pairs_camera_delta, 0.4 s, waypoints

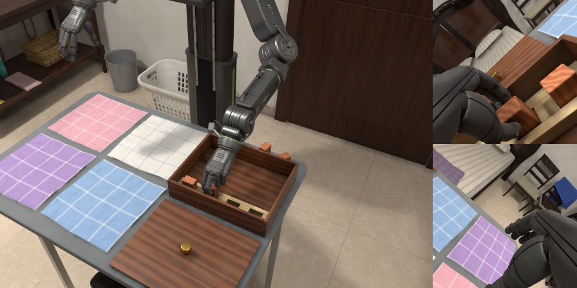R -375 -267 1083, 0 75 66, -49 58 -65, 81, tips 13 -10 103, 18 89 104, 3 90 105, -11 90 102, -24 88 86. L -13 120 1052, -10 87 49, 48 -39 79, 20, tips 13 -22 104, 20 -55 105, 5 -55 105, -9 -36 47, -19 -35 43. Base. Camera 848, 0 -75 -66

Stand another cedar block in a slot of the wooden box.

R: position x=+0 y=+0 z=+0 | L: position x=+1 y=-2 z=+1 grip=+4 thumb thumb_x=+0 thumb_y=+2 thumb_z=+0 index index_x=+0 index_y=-3 index_z=+0 middle middle_x=+0 middle_y=-2 middle_z=+0 ring ring_x=+0 ring_y=+0 ring_z=+0 little little_x=+0 little_y=+0 little_z=+0 | base forward=+0 left=+0 turn_left=+0.0
